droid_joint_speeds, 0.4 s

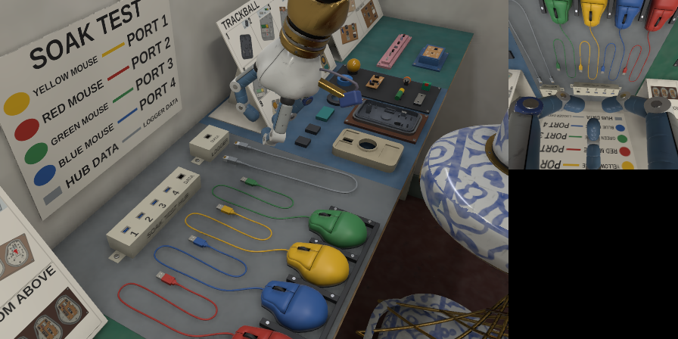R joints -23 14 19 109 -25 46 -4, 458 253 282, 33 -2 -94, 47 87 15, 26, tips 0 -21 132, 18 11 132, -18 11 132. Torso joints 585. Base. Camera 227 766 675, 33 -69 -65, -90 -43 0

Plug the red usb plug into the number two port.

[0.00, -0.01, 0.00, 0.01, 0.00, 0.00, 0.00, 0.82, 0.000, 0.000, 0.000, 0.000, 0.000, 0.000, 0.000, 0.000, 0.000, 0.000, 0.087, 0.241, -0.093]
